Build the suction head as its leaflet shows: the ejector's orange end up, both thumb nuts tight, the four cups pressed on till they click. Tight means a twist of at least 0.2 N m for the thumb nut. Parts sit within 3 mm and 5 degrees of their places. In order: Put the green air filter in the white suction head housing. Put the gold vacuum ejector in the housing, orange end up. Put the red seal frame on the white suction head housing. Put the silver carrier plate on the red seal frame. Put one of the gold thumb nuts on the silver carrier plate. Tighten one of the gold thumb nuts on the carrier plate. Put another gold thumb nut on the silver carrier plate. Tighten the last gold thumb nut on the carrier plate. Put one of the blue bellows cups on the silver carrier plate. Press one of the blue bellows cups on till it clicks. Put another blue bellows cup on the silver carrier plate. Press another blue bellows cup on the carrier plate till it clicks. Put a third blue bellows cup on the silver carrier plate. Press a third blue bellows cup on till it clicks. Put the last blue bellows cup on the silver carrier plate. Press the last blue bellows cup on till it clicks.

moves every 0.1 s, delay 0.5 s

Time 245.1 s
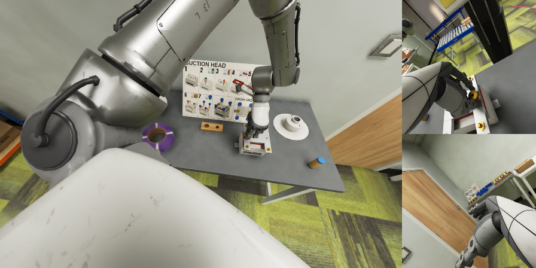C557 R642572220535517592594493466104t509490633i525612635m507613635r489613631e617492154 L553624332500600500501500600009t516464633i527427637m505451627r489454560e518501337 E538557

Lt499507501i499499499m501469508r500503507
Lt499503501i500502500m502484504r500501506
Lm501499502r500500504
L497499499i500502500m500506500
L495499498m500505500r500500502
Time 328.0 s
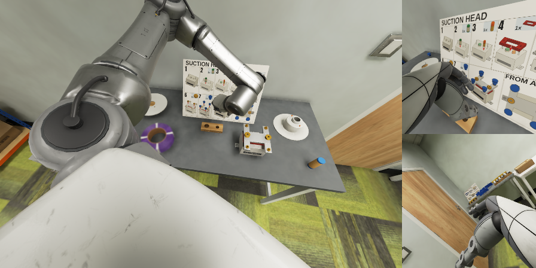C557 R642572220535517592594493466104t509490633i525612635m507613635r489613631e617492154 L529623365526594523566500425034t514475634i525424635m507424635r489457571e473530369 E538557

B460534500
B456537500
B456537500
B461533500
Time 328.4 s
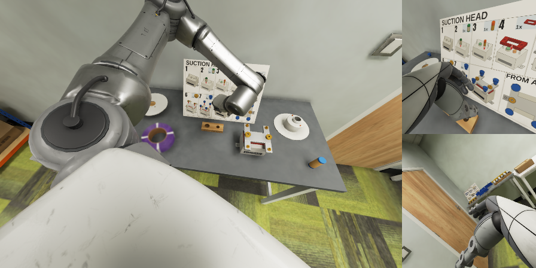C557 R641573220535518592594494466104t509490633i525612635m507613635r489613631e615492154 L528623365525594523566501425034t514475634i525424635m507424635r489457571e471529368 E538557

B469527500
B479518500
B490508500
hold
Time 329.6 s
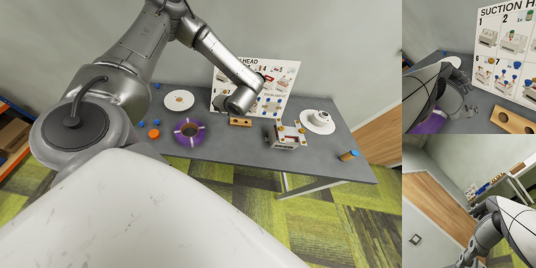C557 R642573221535517592594494466104t509490633i525612635m507613635r489613631e616493154 L529623365525594523566500425034t514475634i525424635m507424635r489457571e472530368 E538557

L488500507500499500500t500502500i500498500m500498500
L477500515500498500500t499505500i500495500m500496500
L466500523500496499500
L459500529501495499500
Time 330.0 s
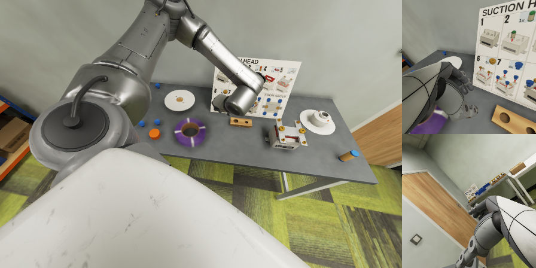C557 R642572220535517592594493466104t509490633i525612635m507613635r489613631e617493154 L529623365526594523566500425034t514475634i525424635m507424635r489457571e473530369 E538557

L455501532501495499500t500501500
L454501532500495499500
L454501531500494500500e456493494
L454501531501494500500e461494492
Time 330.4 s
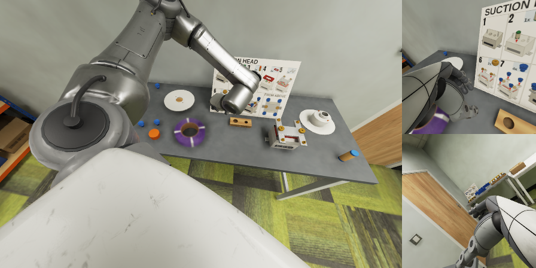C557 R642572220535517592594493466104t509490633i525612635m507613635r489613631e617492155 L523623369525594523568500426040t514477634i525421635m507421635r489457571e463528370 E538557

L455502532501494500500e462495491
L455502532501494500500e465497490
L455501532501495499500
L455502531501495499500
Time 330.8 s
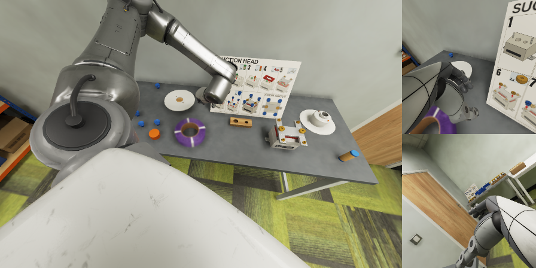C557 R642572220535517592594493466104t509490633i525612635m507613635r489613631e617493154 L504624383524594525573499432044t514479634i525419635m507420635r489457571e443526368 E538557

L455502531501494500500
L455502532501494500500
L455502532501494500500
L455502532501494500500e483499491
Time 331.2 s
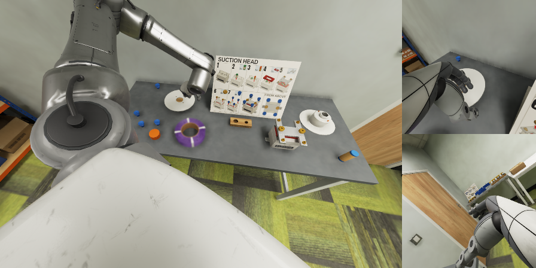C557 R642572220535517592594493466104t509490633i525612635m507613635r489613631e617493154 L485625398522593528579500438044t514479634i525419635m507420635r489457571e427524363 E538557

L456503531501494500500e487500493
L456503531501495500500e490503495
L456504531501495500500e492503496
L456504531501494499500e496506499
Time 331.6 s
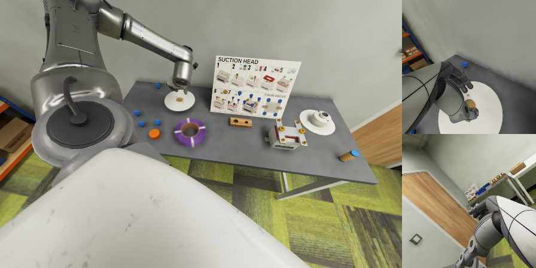C557 R642572220535517592594493466104t509490633i525612635m507613635r489613631e617493154 L468626410521593530583500444044t514479634i525419635m507420635r489457571e418524360 E538557

L457505532501494500500e499508501
L458506531502495500500e504510505
L463509528502495500500e506512506
L470510523501496500500
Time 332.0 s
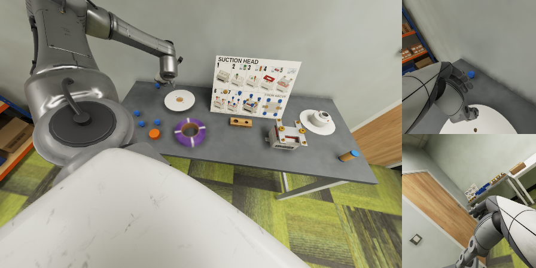C557 R642572220535517592594493466104t509490633i525612635m507613635r489613631e617493154 L449628425518593532587500451044t514479634i525419635m507420635r489457571e411525356 E538557

L482512515501497500500
L494513507
L500508502
hold
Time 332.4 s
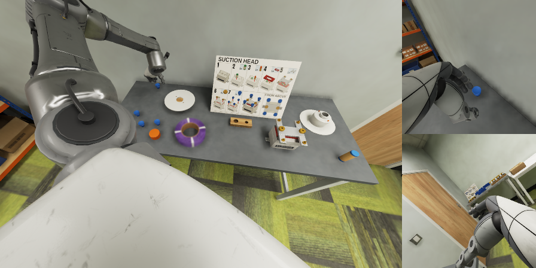C557 R642572220535517592594493466104t509490633i525612635m507613635r489613631e618492154 L428631440516592535591500460044t514479634i525419635m507420635r489457571e411529357 E538557

L501499499
hold
hold
hold
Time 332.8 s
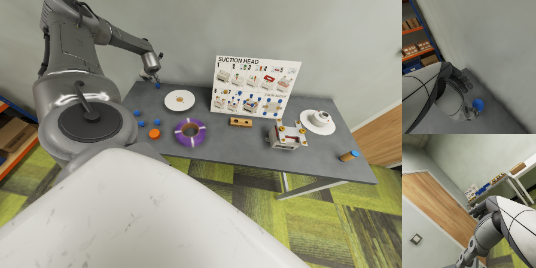C557 R642572220535517592594493466104t509490633i525612635m507613635r489613631e618492154 L421637446515592536593500463044t514479634i525419635m507420635r489457571e413534359 E538557

L501499498
hold
hold
hold
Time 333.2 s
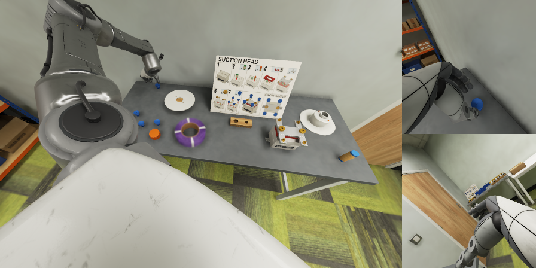C557 R642572220535517592594493466104t509490633i525612635m507613635r489613631e618493154 L422637447515592536593500463044t514479634i525419635m507420635r489457571e413534359 E538557

L501506500
L502513502
L502517503
L502518502
L501515502
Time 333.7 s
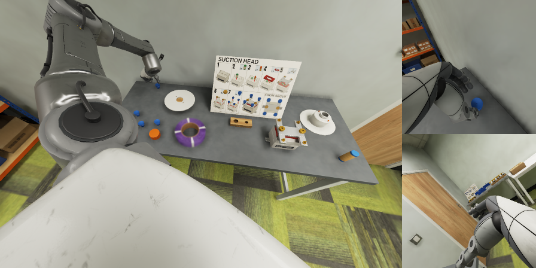C557 R642572220535517592594493466104t509490633i525612635m507613635r489613631e618493154 L422637447515592536593500463044t514479634i525419635m507420635r489457571e413534359 E538557

L501510501500500500500
L500504499
hold
hold
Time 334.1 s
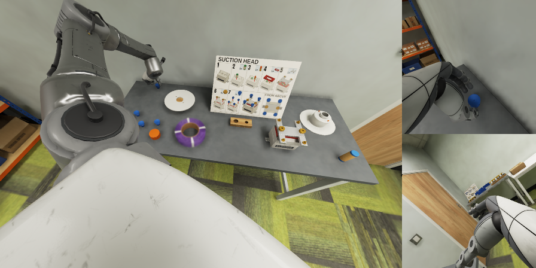C557 R642572220535517592594493466104t509490633i525612635m507613635r489613631e618493154 L423644448515592536593500463044t514479634i525419635m507420635r489457571e417539361 E538557

L500499499
Lt500498500i500501500m500501500
Lt501494500i500504500m500504500
hold
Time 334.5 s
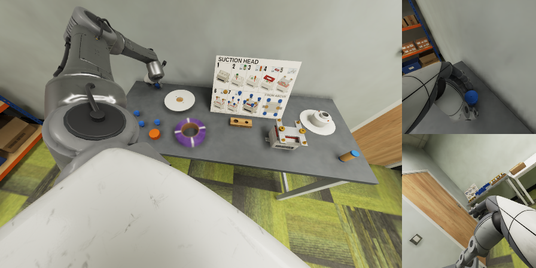C557 R642572220535517592594493466104t509490633i525612635m507613635r489613631e618492154 L423647448515592536593500463044t514479634i525419635m507420635r489457571e418541362 E538557

Lt501495500i500504500m500504500
Lt501496500i500504500m500504500
Lt501496500i500504500m500504500
Lt501496500i500504500m500504500
Lt501496500i500504500m500504500
Lt501496500i500504500m500504500
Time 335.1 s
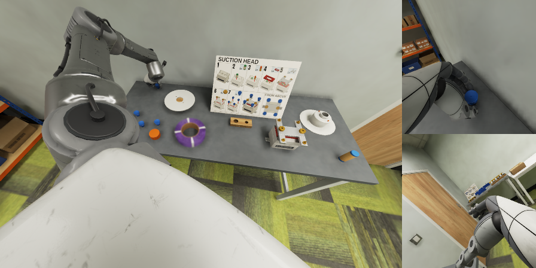C557 R642572220535517592594493466104t509490633i525612635m507613635r489613631e618493154 L423647448515592536593500463036t514475634i525422635m507423635r489457571e419541362 E538557

Lt500501500i500499500m500504500
Lt500499500i500501500m500499500
Lt501493498i500503499m500501499
Lt501487497i499506499m500503499r500500497
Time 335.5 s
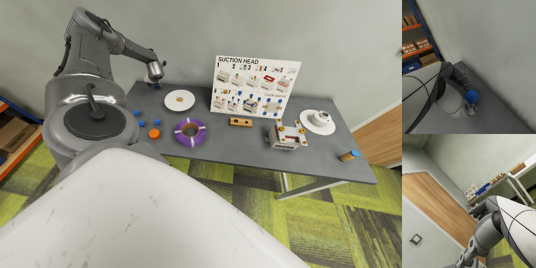C557 R642572220535517592594493466104t509490633i525612635m507613635r489613631e618493154 L423647448515592536593500463026t515470634i525427635m506428635r489457571e419541362 E538557

Lt501492498i499504499m500503499
L500498499t500492498i499505499m500503499r500500497
L500495499t500492498i499506499m500504499r500500497
L500492499t500491498r500500497
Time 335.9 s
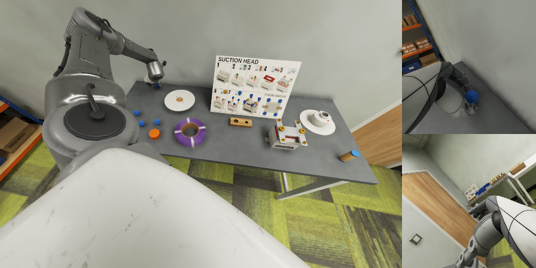C557 R642572220535517592594493466104t509490633i525612635m507613635r489613631e618493154 L423647448515592536593500463025t515470635i526428635m506430635r489457571e419541362 E538557

L500487499t500490498i499506499m500504499r500500497
L500484499t500490497m500504498r500499497
L500486499t500490497i500507498m500505498r500499497
L500490499t500490497r500499497
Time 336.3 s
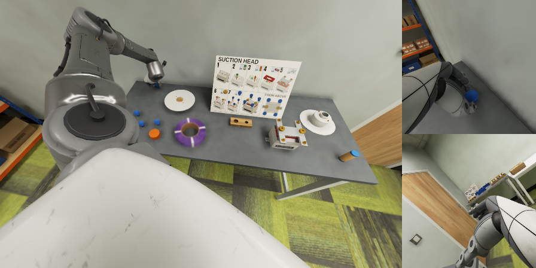C557 R642572220535517592594493466104t509490633i525612635m507613635r489613631e618493154 L423647448515592536593500463022t516467634i525428635m507431635r489457568e418541362 E538557

L500494499t500491498
Lt500490498m500504499r500499498
Lt500490498
Lt500490497i499505499r500498499
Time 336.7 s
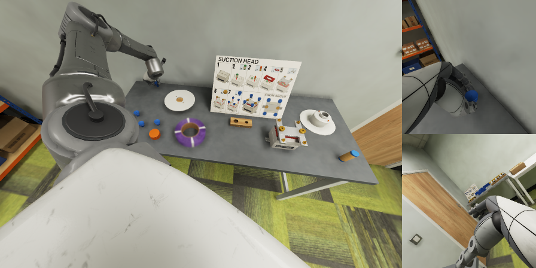C557 R642572220535517592594493466104t509490633i525612635m507613635r489613631e618493154 L423642448515592536593500463020t516466634i525429636m507432635r489456564e416538361 E538557

L500498497t500490497
L502494488500501500500t500491498
L506490478500503500500t500491497
L517487468500505500500t500490497i499506498
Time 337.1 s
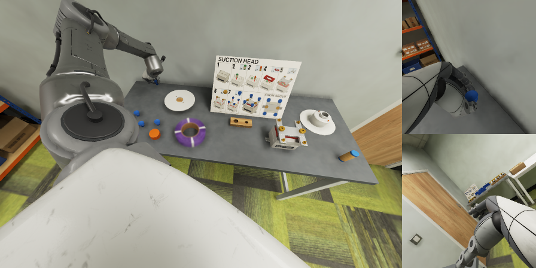C557 R642572220535517592594493466104t509490633i525612635m507613635r489613631e618493154 L423640448515592536593500463019t516466634i526430635m507432635r489455561e416537360 E538557

L528486463500507500500t500489497i499507498m500505498e490480491
L536486463500508500500t500487497
L541488465500508500500t500486496i498508498m500506498
L543490466499508500500t500486496
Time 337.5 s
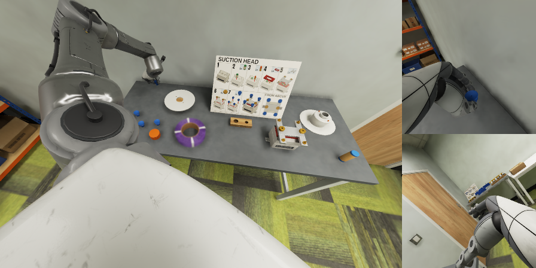C557 R642572220535517592594493466104t509490633i525612635m507613635r489613631e617493154 L424639445515592536592500462019t516466634i526430635m507432635r489453560e413534358 E538557

L543490467499508500500t500486496i498509498m499507498
L543490468499508500500t500486496
L544491468500508500500t500486496e512495506
L546491469500509500500t500486496
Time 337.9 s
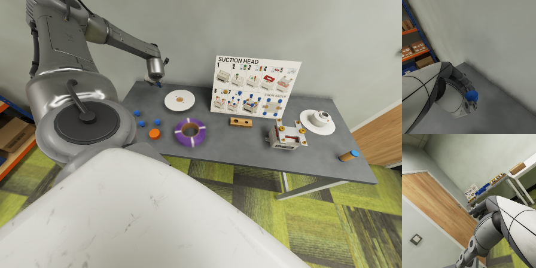C557 R642572220535517592594493466104t509490633i525612635m507613635r489613631e618493154 L436633431519592535588500452018t516465634i526430635m507432635r489453560e409527355 E538557

L547491470500509500500t500486496
L546492471499508500500t500486496
L546492472499508500500t500486496
L546492472500508500500t500486496e529498513
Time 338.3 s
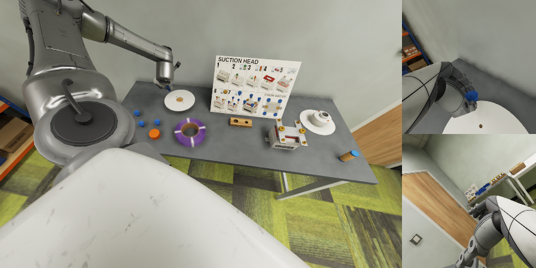C557 R642572220535517592594493466104t509490633i525612635m507613635r489613631e618493154 L455629417522592532582500442017t516465634i525431635m506434635r489453560e411524356 E538557

L545492472500508500500t500486496
L546492472500509500500t499486496
L546492473500509500500t499486496
L547492474500508500500t499486496
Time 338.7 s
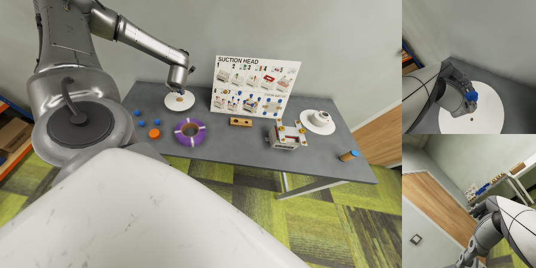C557 R642572220535517592594493466104t509490633i525612635m507613635r489613631e617492154 L472626405525592530575501434017t516465634i525431635m506434635r489453560e416524359 E538557

L547493474499508500500t499486496e541500510
L547494474500508500500t499486496e545499508
L547494475500508500500t499486496
L547493475500508500500t499486496
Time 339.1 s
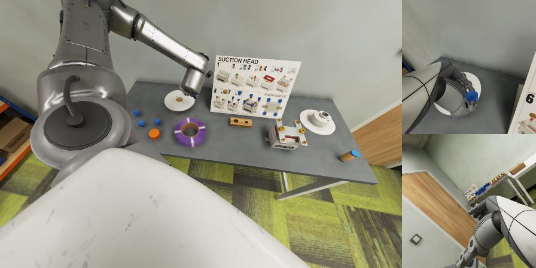C557 R642572220535517592594493466104t509490633i525612635m507613635r489613631e617492154 L495622392529592526565501424017t516465634i525431635m506434635r489453560e433524365 E538557

L547493476500509499500t499486496
L547494476500509499500t499486496
L547494477500508499500t498486496
L547494478500508500500t498486496e545500494
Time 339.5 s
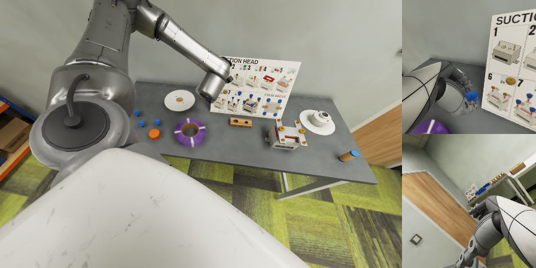C557 R642572220535517592594493466104t509490633i525612635m507613635r489613631e617493154 L513620382531592523556501417017t516465634i525431635m506434635r489453560e447524368 E538557

L548494478500509500500t498486496
L549494478500509499500t498486496
L548495479500508499500t498486496
L549495481500508499500t498486496
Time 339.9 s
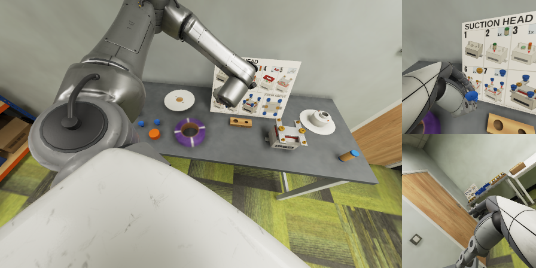C557 R642572220535517592594493466104t509490633i525612635m507613635r489613631e617492154 L537617370534592519544502410017t516465634i525431635m506434635r489453560e470525368 E538557

L549496483500509500500t498486496
L550497485500509499500t498486496i500507498
L550498488500508499500t497486496
L544501496500507499500t497486496
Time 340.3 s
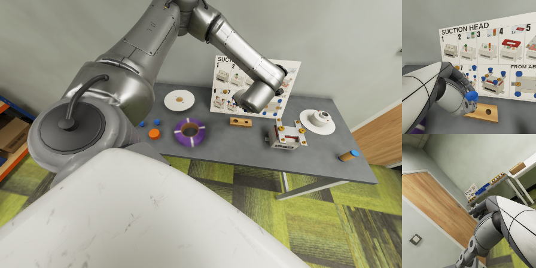C557 R642572220535517592594493466104t509490633i525612635m507613635r489613631e617492155 L558615360536592514533502406017t516465634i525431635m506434635r489453560e488526364 E538557

L536504503500505499500t497486496
L521508506500504499500t497486496m500505498
L507509505t497486496
L500506504t497486496
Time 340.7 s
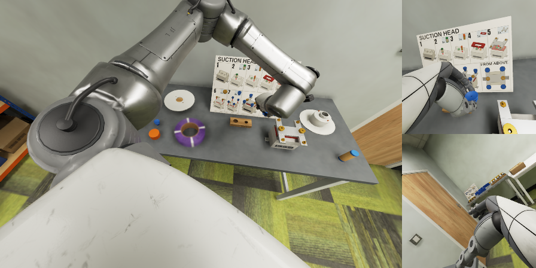C557 R642572220535517592594493466104t509490633i525612635m507613635r489613631e617492155 L578614353537592510522502403017t516465634i525431635m506434635r489453560e500527360 E538557

L498502502t497486496
L498501500t497486496
Lt497486496
Lt497486496
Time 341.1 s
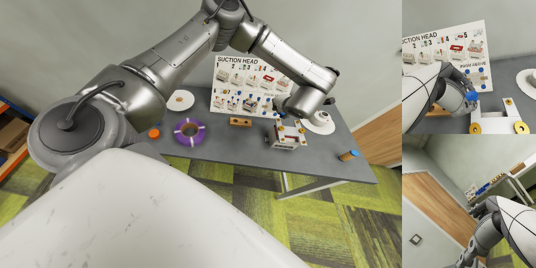C557 R642572220535517592594493466104t509490633i525612635m507613635r489613631e616492155 L594617353537593507514502401016t516465634i526431635m506434635r489453560e509532355 E538557

Lt497487496i498508498
Lt497487495
Lt497487495
L497499500t497486495
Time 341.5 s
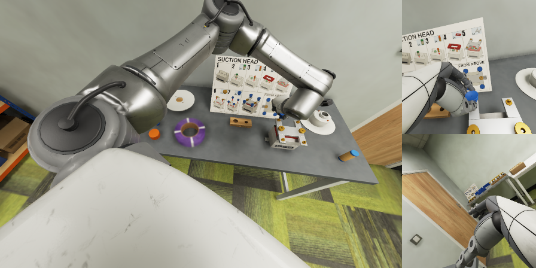C557 R642572220535517592594493466104t509490633i525612635m507613635r489613631e617492155 L595618354538592507514502401016t516465634i526431635m506434635r489453560e509533355 E538557

L497499501t496491497i499505498m500502499
Lt496491498
L498499500t496491498
Lt496491498
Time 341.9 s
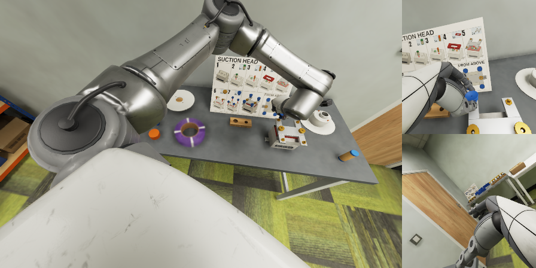C557 R642572220535517592594493466104t509490633i525612635m507613635r489613631e617492155 L594618354538592507514502401016t516465634i526431636m506434635r489453560e509533355 E538557

Lt496490497
Lt496490497
L498500499502500500500t496490497
L498502498502500501500t496491497
